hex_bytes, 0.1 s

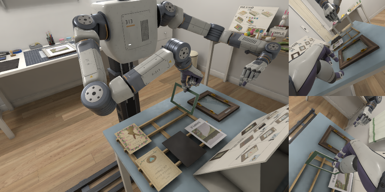R 163 408 627, -11 99 -5, 85 12 52, 0, tips 15 41 124, 16 53 125, 7 45 63, -10 42 56, -22 41 51. L 490 473 751, -35 91 -24, 74 42 52, 18, tips 15 -24 124, 15 -70 125, 7 -43 74, -10 -40 66, -22 -39 59. Base. Camera 571, -4 57 82, 100 7 0

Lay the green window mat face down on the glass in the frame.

7E18EF7FE71480D812FEE800800800800800800800800800800800800800800800800800800800800800D0E800800800800800800800800800800800800800800800800800800
